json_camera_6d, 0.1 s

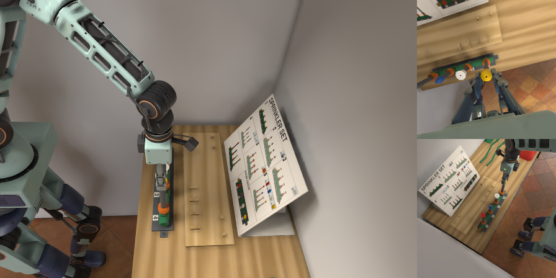R -132 111 828, -8 69 72, 8 73 -68, 28. Base. Camera 912, 8 -69 -72
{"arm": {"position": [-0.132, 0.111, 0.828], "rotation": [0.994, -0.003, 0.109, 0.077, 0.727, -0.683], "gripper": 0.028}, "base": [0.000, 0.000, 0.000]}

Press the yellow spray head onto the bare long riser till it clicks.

{"arm": {"position": [-0.132, 0.120, 0.836], "rotation": [0.994, 0.000, 0.112, 0.077, 0.725, -0.684], "gripper": 0.001}, "base": [0.000, 0.000, 0.000]}
